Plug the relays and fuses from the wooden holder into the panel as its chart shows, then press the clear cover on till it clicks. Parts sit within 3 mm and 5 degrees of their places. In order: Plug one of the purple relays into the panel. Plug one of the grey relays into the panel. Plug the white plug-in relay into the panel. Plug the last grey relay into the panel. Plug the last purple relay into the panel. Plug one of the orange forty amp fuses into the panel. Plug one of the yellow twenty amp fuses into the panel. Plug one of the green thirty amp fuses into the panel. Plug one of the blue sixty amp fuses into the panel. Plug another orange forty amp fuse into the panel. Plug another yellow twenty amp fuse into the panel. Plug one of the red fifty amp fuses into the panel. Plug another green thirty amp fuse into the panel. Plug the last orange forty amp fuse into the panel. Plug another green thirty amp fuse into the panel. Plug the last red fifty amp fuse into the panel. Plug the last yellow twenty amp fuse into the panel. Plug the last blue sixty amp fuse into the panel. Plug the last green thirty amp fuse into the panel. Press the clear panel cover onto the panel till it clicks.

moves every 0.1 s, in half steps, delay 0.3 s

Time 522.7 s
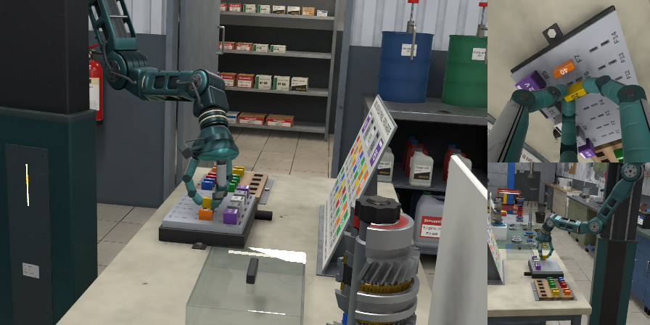C515 R486608556500600500463500593018t500490652i525514652m490506652e430548616

R498510501t499516491i482491492m520484484
R500512500t499516491i482491492m520484484
R500514500499500498500t499517490i480490491m522483483
R498514501501500496500t499519489i478488490m524482481
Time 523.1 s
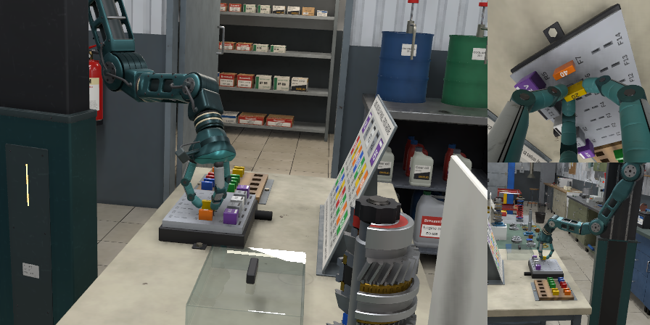C515 R486609556505600501462502592018t500489652i525514651m490506652e428549617

R498516501501500496500t499521487i475487488m526481478
R498516501499500496500t499522486i474486487m528480476
R499520503498500494500t499522486i474486487m528480476
R499522503500500494500t499522486i475486488m527480477
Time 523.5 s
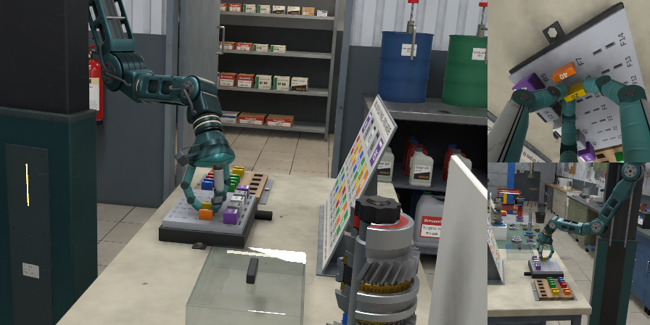C515 R486611556507600500462502592017t500490652i525514651m490506652e427549617

R498522501t499522486i475487488m527480477
Rt499522486i475487488m527480477
R500510500501500504500t499522486i475487489m527480477
R501504502502500506500t499522486i476487489m527480477
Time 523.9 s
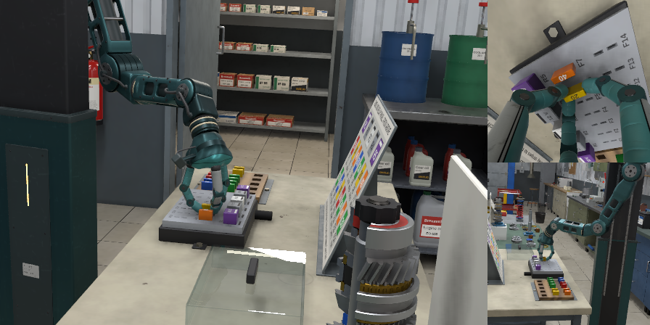C515 R486612556511599499462505592017t500490652i524514651m490506652e425550618

R500500500502500506500t499522486i476487489m527480477
R500498500t499522486i476487489m528479476
R500498500499500503500t499522486i476487489m527480477
Rt498523486i475487489m527479477
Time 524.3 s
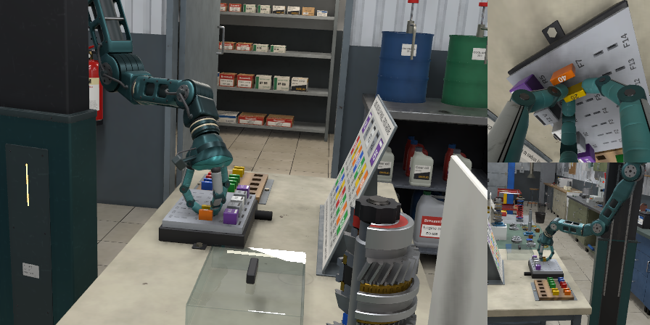C515 R486612556509600500462504593017t500490652i524514651m490506652e426550618

Rt498517490i482491493m522482483
Rt498516491i484492494m521483484
Rt500498499i504502500m504496496
Rt500492500i508505500m494504500
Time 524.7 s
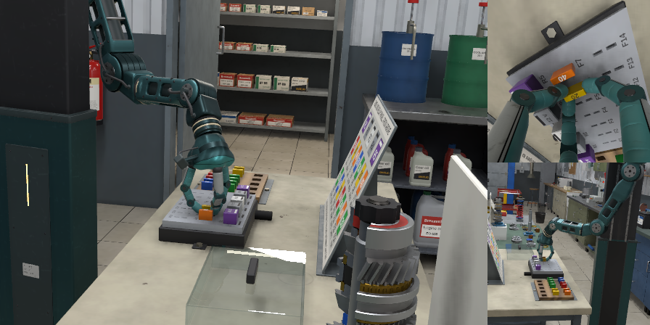C515 R486612556507600500462503593017t500490652i525514651m490506652e427549617

Rt500491499i507504499
Rt500492499i508504499m493504499
Rt500499500i502501500m498501500
Rt500505502i499500501m502499501
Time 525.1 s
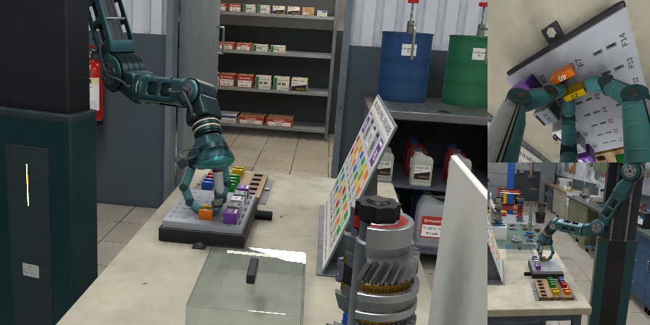C515 R486612556507600500462503593026t500485651i529517651m487508652e427549617

Rt500507502m503498501
Rt500507502i498499500m503498500
Rt500507501
Rt500500499i499500500
